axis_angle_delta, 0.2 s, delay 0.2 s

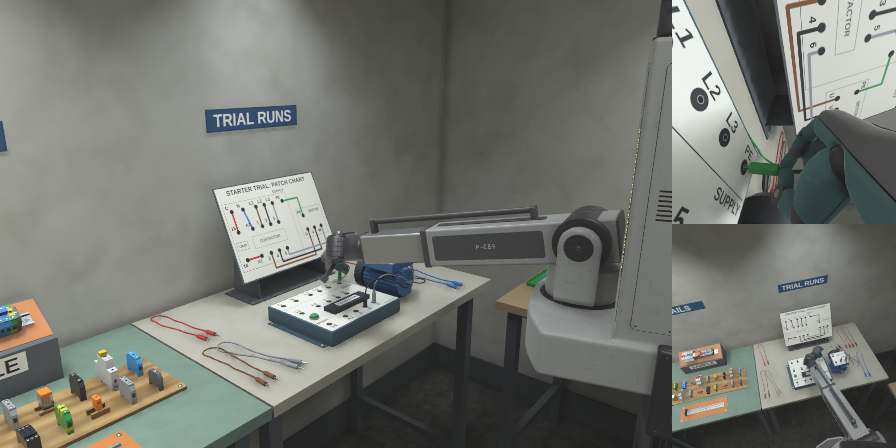R 738 -268 83, -19 -69 -70, 89 -42 17, 0, tips 16 41 102, 20 52 102, 7 32 70, -8 29 64, -17 31 57. Base. Camera 69 1204 667, 41 -88 -26, -91 -42 -1

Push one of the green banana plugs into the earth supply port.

position: -0.1 0.1 -0.2; rotation: -0.73 0.27 -0.63 0.1; thumb: 0.2 0.4 -0.1; index: 0.2 -0.6 -0.4; middle: 0.0 0.0 0.0; ring: 0.0 0.0 -0.1; little: 0.1 0.0 0.0
base: 0.0 0.0 0.0
